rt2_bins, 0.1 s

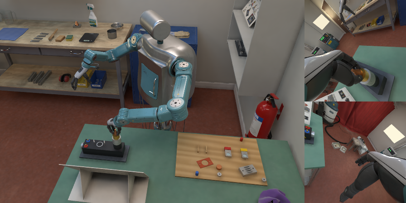R 472 -315 249, 0 0 -100, 100 0 0, 96, tips 15 -12 123, 21 106 124, 4 106 125. L 476 175 197, 0 1 -100, -34 94 1, 16, tips 15 -31 124, 25 -62 126, 7 -61 125. Base. Camera 866 1158 1283, -43 -64 -64, -83 56 -1

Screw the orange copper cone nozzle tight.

0 128 128 128 128 128 128 0 128 128 128 128 128 128 128 128 128 127 128 127 128 128 89 251 128 128 128 128 128 128 128 128 128 128 128 128
